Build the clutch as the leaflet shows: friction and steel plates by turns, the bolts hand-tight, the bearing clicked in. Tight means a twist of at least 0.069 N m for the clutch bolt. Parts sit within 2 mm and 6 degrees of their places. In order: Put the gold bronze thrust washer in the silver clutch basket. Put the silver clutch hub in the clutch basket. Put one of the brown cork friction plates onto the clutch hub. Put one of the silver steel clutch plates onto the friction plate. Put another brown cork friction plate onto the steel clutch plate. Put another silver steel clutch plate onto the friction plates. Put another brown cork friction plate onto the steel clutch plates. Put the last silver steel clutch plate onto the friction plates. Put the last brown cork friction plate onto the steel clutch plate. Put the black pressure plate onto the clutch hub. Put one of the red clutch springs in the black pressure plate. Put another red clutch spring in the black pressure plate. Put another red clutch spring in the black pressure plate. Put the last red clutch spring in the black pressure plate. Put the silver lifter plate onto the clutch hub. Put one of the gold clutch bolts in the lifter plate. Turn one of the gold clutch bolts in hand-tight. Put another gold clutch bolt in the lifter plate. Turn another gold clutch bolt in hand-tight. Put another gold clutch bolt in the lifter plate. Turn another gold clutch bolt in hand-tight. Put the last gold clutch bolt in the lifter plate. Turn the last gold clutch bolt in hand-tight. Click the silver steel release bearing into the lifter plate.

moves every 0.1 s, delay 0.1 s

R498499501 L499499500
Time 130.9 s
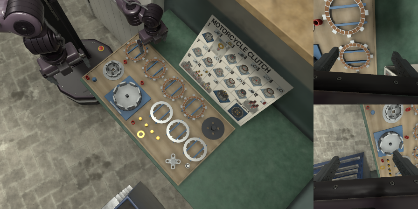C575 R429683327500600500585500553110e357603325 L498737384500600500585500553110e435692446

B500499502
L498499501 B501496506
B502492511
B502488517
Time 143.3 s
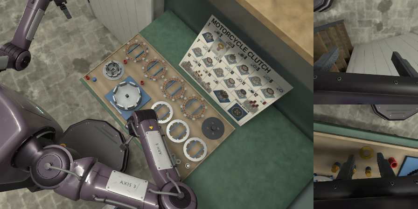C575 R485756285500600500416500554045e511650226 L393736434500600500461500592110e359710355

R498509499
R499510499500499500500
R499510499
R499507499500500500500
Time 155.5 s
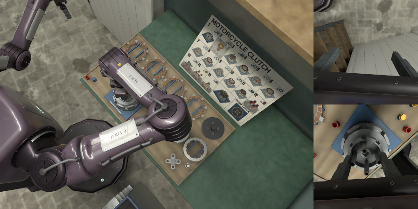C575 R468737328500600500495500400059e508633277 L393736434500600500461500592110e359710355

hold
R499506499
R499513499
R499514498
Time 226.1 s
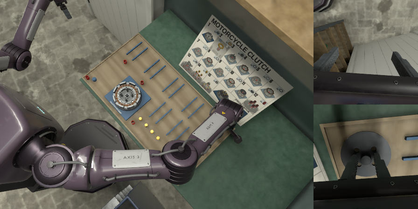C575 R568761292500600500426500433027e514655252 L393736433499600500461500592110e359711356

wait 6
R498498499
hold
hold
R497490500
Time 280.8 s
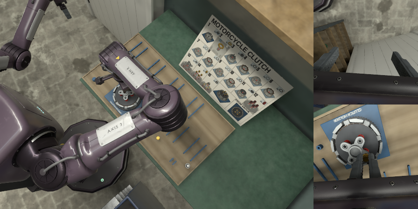C575 R468739335500600500455500589011e505633282 L393736434500600500461500592110e359711356

hold
R500500499501524500500
R500500499500548500500
R500500499500556500500
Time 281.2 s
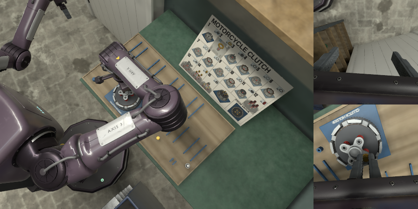C575 R468740335500600500468500595011e506634282 L393736434500600500461500592110e359711356

R500500498500557500500e502511499
R500500498501557500500
R499500498500556500500
R499500499500556500500
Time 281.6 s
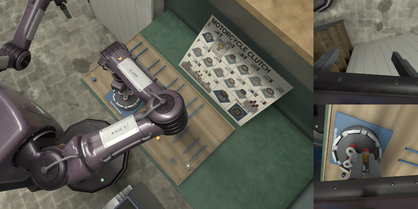C575 R468740335500600500551500586011e507639280 L393736434500600500461500592110e359711356

R500500499500557500500
R500500498500557501500e501508498
R499500498500556500500e500500501
R499500499500557500500e500499501
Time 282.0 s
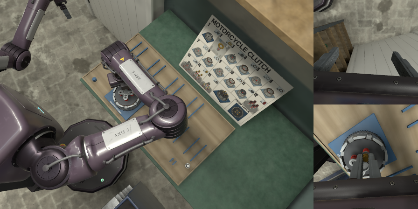C575 R468740335500600500599500517011e508644279 L393736434500600500461500592110e359711356

R499500499500557500500
R499500498500556500500e499500502
R500500498500556500500
R499500499500557500500e500503501 Le502498501
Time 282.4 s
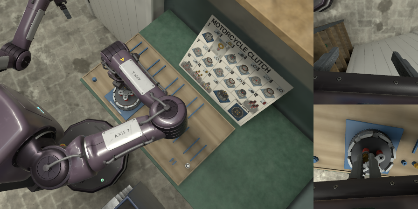C575 R468740335500600500570500428011e508644279 L393736434500600500461500592110e359710356

R499500499500557500500e500497501
R499500499500557500500
R499500499500557500500e500502501
R500500499500556501500e500497500
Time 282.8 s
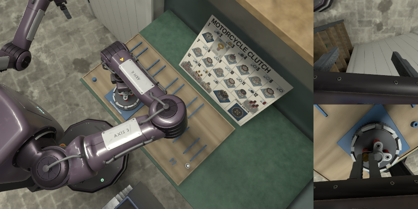C575 R468740335501600500500500400011e508644279 L393736434500600500461500592110e359712356

R499500499501556501500
R499500499500557500500e500502501
R499500499500557500500e499497503
R500500499500557500500
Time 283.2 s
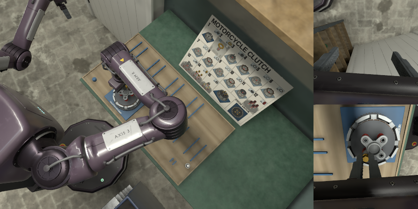C575 R468740335500600500424500435011e508644279 L393736434500600500461499592110e359711356

R500500499500557500500e499498502
R500500499500556501500
R499500498500552500514e500505500
R499500498500533500508 Le503498501
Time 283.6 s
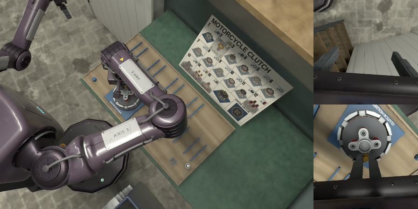C575 R468740335500600500401500516011e508644279 L393736434500600500461500592110e359711356

hold
R500500499500502500500
hold
hold
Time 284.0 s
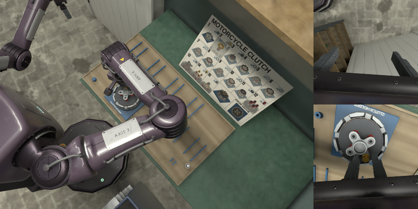C575 R468740335500600500410501544019e508644280 L393736434500600500461500592110e359711356

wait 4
R500500498
hold
hold
hold
R500499498500476500500
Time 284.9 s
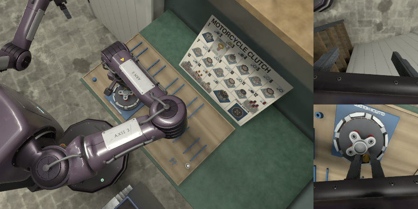C575 R468740334500600500410500544019e508644279 L393736434500600500461500592110e359711356

R500499498500451500500
R500499499500443500500
R499499500500443500500e497489505
R499499499500443500500
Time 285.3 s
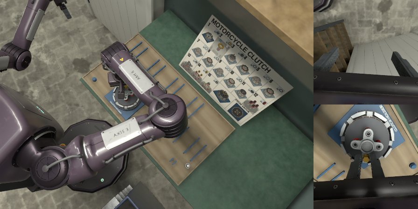C575 R468740334500600500403500476019e508642280 L393736434500600500461500592110e359711356

R500499499500443500500e496488505
R500500499500443500500
R500499498500443500500
R500499498500444500500e495488505
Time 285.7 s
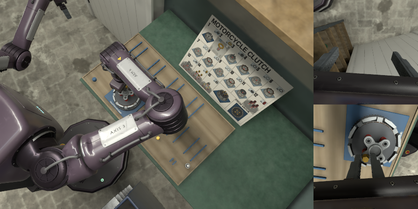C575 R468740334500600500456500410019e507637281 L393736434500600500461500592110e359711356

R500499499500443500500
R500499499500443500500
R499499499500443500500e494488506
R499500499500443500500
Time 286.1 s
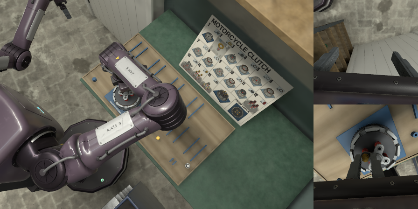C575 R468740334500600500540500408019e505632283 L393736434500600500461500592110e359711356

R500499499501444500500e492486506
R500499498501444500500e496493502
R500499498500443500500
R500500499500443500500e500502501
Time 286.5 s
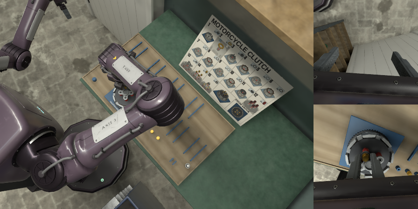C575 R468740334500600500598500482019e502626285 L393736434500600500461500592110e359711356

R500499499500443500500
R500499498500443500500e501503500
R500499499500443500500
R500500499500443500500e501504501
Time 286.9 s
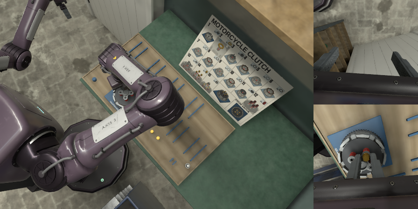C575 R468740334500600500583500555019e502626285 L393736434500600500461500592110e359711356

R500499499500443500500
R500500499500444500500e501502500
R500499499500447500481
R500499498500467500500e499500501
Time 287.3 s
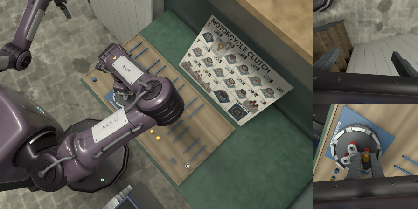C575 R468740334500600500512500599019e502626285 L393736434500600500461500592110e359711356

R500499499
R500500499500498500500
hold
hold
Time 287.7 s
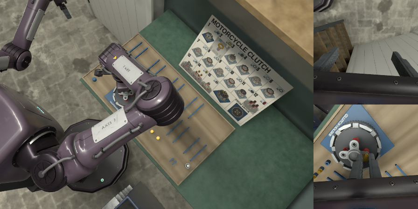C575 R468740335500600500492500600011e502626285 L393736434500600500461500592110e359711356

R500500498500505500500
R500500498500525500500
R500500498501546500500
R500500498501555500500
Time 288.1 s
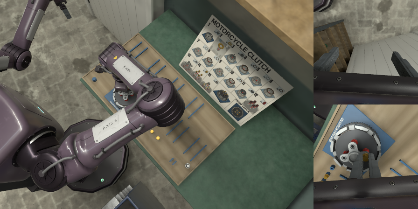C575 R468740334500600500529500596011e504629284 L393736434500600500461500592110e359711356

R500500498500556500500
R500500499500557500500e504511498
R500500499500557500500
R500500499500557500500
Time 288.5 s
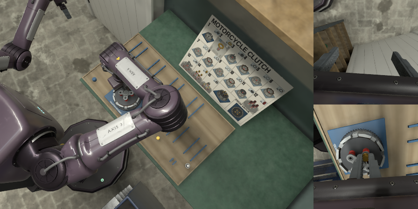C575 R468740334500600500587500549011e505633282 L393736434500600500461500592110e359711356

R500500498500557500500
R500500498500557500500
R500500499500557500500e502510499
R500500499500557500500
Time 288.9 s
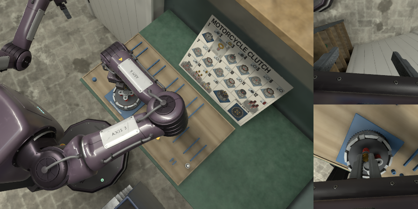C575 R468740334500600500594500465011e507639280 L393736434500600500461500592110e359711356

R500500498500557500500
R500500498500557500500
R500500498500557500500e500507500
R500500498500557500500e498498503
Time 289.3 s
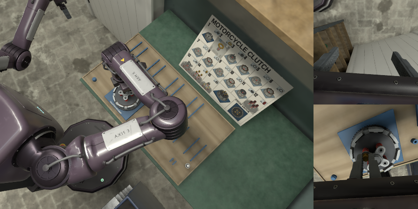C575 R468740334500600500533501406011e509644279 L393736434500600500461500592110e359711356

R500500498500557500500
R500500498499557500500e499505502
R500500498499557500500e499497503
R500500498500557500500
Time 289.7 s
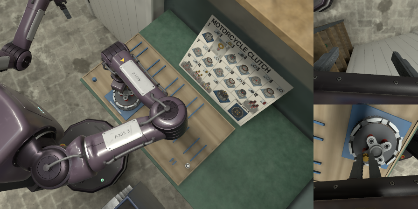C575 R468740335500600500449500414011e509645279 L393736434500600500461500592110e359712356

R500500498500557500500e500498501
R500500498500557500500e498496504
R500500498500557500500
R500500498500557500500e501509499
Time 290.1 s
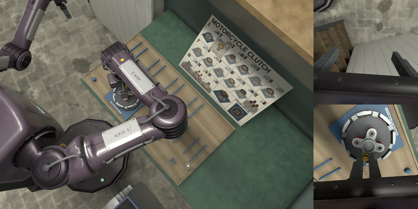C575 R468740335501600501400501494011e509644279 L393736434500600500461500592110e359711356

R500500498500553501514
R500500498500533501508
hold
hold
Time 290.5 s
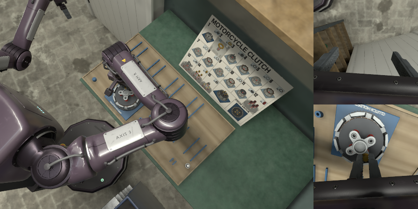C575 R468740334500600500410500544012e509647278 L393736434500600500461500592110e359711356

hold
R499499499500500500500
hold
hold
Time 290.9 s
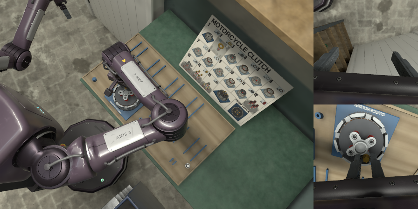C575 R468740334500600500410500544019e509647278 L393736434500600500461500592110e359711356

hold
R500499499500476500500e498493504
R500499499500451500500
R500500499500443500500
R500500499500443500500e497490505
